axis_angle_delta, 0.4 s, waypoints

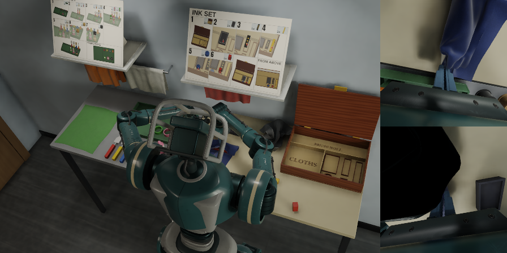R 485 101 45, -5 1 -100, 100 -6 -5, 6. L 482 255 17, -1 0 -100, -100 0 1, 2. Base. Camera -568 -419 1512, 56 36 -75, 39 -91 -15

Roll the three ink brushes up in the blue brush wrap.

right position: 2.0 0.0 -0.4; rotation: -0.40 -0.40 -0.83 0.1; gripper: 0.5
left position: 0.0 0.0 0.0; rotation: -0.68 -0.53 -0.51 0.1; gripper: 0.4
base: 0.0 0.0 0.0
